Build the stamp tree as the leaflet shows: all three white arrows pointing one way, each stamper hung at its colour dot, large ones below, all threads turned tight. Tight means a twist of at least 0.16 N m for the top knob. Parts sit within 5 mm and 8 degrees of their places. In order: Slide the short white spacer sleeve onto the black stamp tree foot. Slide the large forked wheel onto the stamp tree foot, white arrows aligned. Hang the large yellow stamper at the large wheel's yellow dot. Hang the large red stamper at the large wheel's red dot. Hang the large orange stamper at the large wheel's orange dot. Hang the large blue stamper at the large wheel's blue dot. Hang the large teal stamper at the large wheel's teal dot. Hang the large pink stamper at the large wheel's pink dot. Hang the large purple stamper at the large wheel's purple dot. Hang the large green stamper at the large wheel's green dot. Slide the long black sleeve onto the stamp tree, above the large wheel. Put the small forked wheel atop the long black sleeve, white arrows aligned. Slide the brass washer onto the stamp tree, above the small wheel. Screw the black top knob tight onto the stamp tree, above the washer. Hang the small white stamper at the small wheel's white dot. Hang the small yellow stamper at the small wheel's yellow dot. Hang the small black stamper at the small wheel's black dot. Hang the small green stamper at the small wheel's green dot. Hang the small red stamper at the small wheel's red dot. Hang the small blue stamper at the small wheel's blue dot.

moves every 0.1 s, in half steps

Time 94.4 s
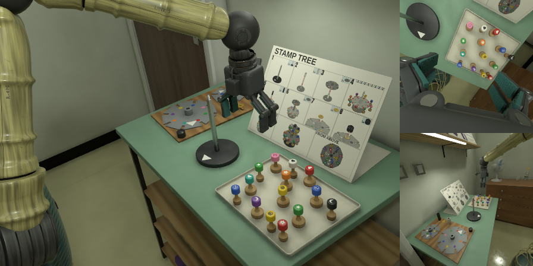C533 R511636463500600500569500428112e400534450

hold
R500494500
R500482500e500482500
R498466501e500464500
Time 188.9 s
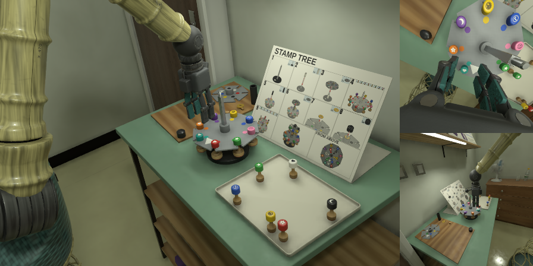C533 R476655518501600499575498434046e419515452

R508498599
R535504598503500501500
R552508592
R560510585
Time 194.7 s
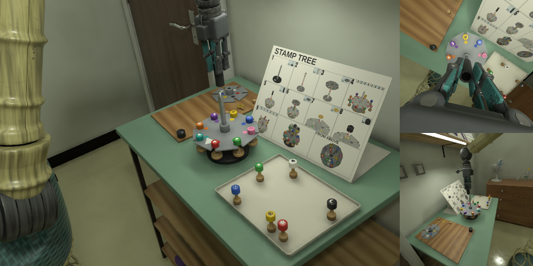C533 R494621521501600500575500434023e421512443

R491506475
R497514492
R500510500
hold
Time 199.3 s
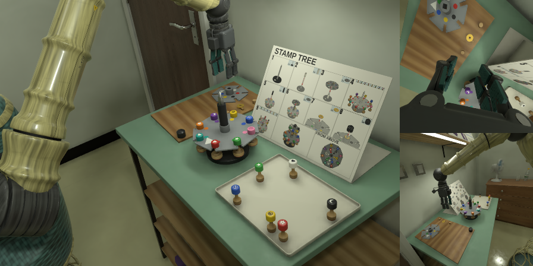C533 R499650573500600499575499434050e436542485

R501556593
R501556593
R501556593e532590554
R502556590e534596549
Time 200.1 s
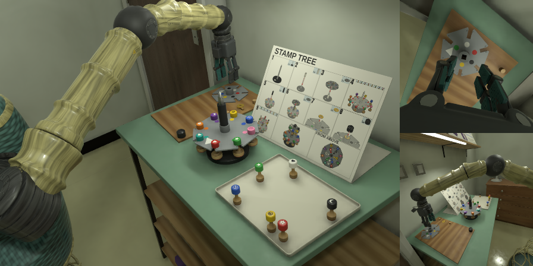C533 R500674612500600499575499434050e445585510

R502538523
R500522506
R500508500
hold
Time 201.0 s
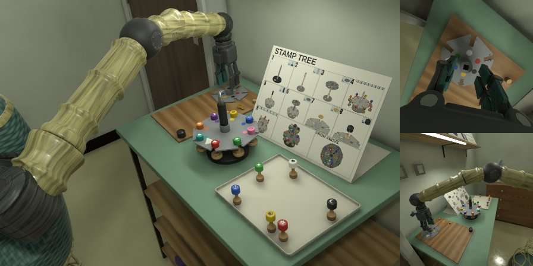C533 R501680615501600500575500434050e446591512

R500524500
R500534500
R500536500
R497530499
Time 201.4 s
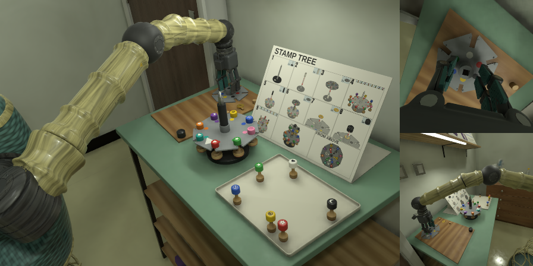C533 R501687615500600500575500434050e447595513

R500518500
R500506500
hold
hold
R500500500500500500460
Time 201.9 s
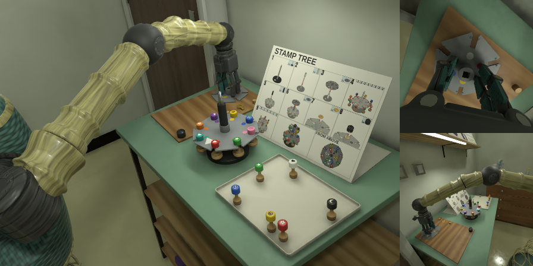C533 R501689615501600500575500434050e447596513

R500500500500500500460
R500500500500500500460
R500498500500500500462
hold
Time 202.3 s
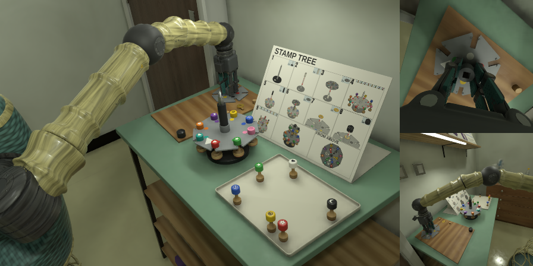C533 R501689615501600500575500434028e447596513

hold
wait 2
R499482498
R499462496
R498436484500492500500
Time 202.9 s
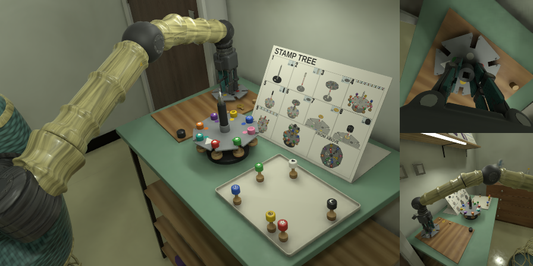C533 R501685614501600500575500434028e446593513

R499422466500484500500
R500420445500474500500
R498430429498466501500
R497436420498462501500
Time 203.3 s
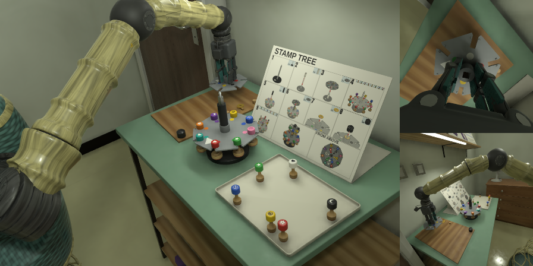C533 R500669603501600501586499449028e445572503

R497438418498462501500
R497438420498462501500
R497438420498462501500
R497438420498460501500
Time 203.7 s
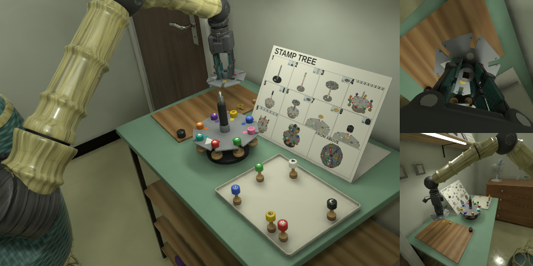C533 R499656586501600501597499476028e446552488

R498438418498460501500
R498442418499462503500
R498446416499462503500
R498450416498462501500
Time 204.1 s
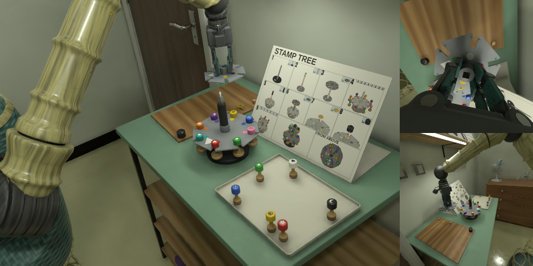C533 R498644568501600501600499505028e448537470

R497452414498462501500
R495456413498462501500
R496462410498462501500
R494466406498462501500
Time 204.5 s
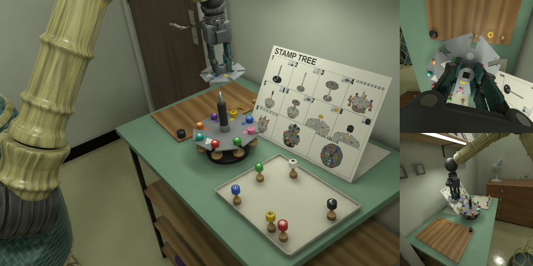C533 R497634548501600501594499534028e450527450

R492472405498462501500
R491478403498462501500
R492484405496462501500
R495498419496468501500
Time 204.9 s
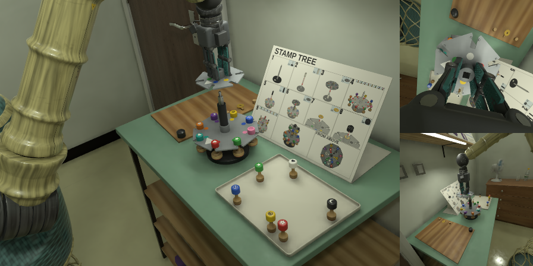C533 R495630527501600500580499559028e452521427

R495514438498476501500
R496520465498486501500
R498518488
R500510500
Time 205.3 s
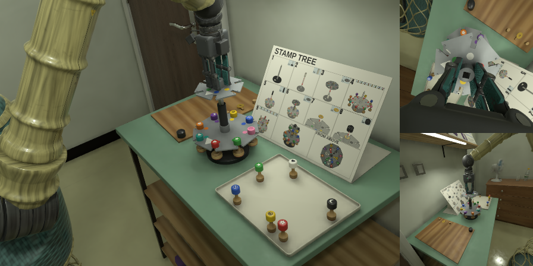C533 R494633519500600500573500568028e454521420

hold
hold
hold
hold
hold
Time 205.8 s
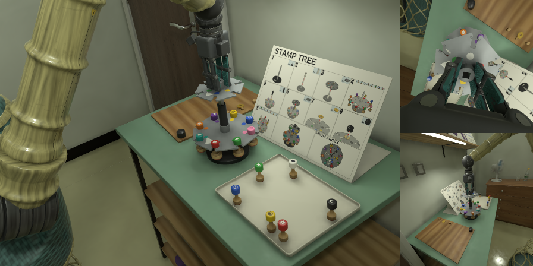C533 R494634519500600499573500568028e455521420

hold
R500508500
R498518501
R499524503
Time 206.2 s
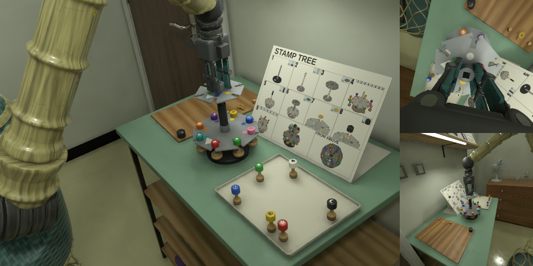C533 R494636519500600499573500568028e455521421

R500524500
R500520500e513508502
R500518500e511508500
R500522500e506506506
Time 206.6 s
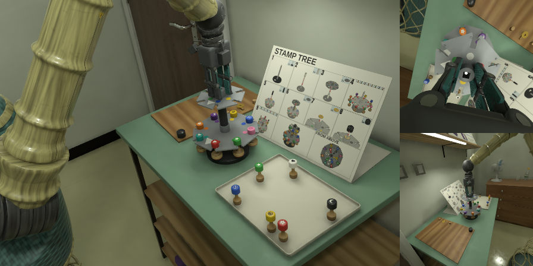C533 R494641519500600499573500568028e457523422

R498528501
R498524501
R500518500500500500516
hold
